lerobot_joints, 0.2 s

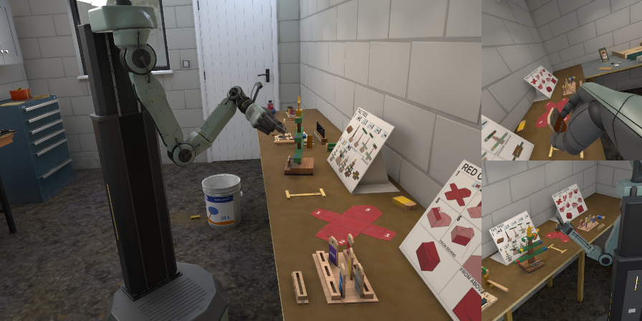R joints -74 12 121 -63 -101 114, 421 404 264, 65 49 -58, 61 -79 0, 21, tips 20 30 149, 20 85 150, 8 54 76, -13 51 67. Torso joints 634. Base. Camera 1334 -640 601, -71 63 -32, 68 73 -6
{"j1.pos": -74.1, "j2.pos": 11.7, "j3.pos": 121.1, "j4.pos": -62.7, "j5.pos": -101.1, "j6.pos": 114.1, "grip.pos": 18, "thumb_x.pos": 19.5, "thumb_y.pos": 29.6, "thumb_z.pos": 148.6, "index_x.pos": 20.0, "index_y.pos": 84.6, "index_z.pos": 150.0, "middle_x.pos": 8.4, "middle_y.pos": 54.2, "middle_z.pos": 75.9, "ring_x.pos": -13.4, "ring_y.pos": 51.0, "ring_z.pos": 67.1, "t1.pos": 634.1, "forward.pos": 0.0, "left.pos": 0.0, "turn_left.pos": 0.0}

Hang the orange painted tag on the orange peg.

{"j1.pos": -80.5, "j2.pos": 15.2, "j3.pos": 114.5, "j4.pos": -65.9, "j5.pos": -104.9, "j6.pos": 118.7, "grip.pos": 5, "thumb_x.pos": 20.4, "thumb_y.pos": 41.2, "thumb_z.pos": 146.4, "index_x.pos": 21.4, "index_y.pos": 73.1, "index_z.pos": 147.9, "middle_x.pos": 8.4, "middle_y.pos": 53.6, "middle_z.pos": 76.3, "ring_x.pos": -13.4, "ring_y.pos": 50.9, "ring_z.pos": 67.4, "t1.pos": 634.1, "forward.pos": -0.2, "left.pos": 0.0, "turn_left.pos": 0.0}
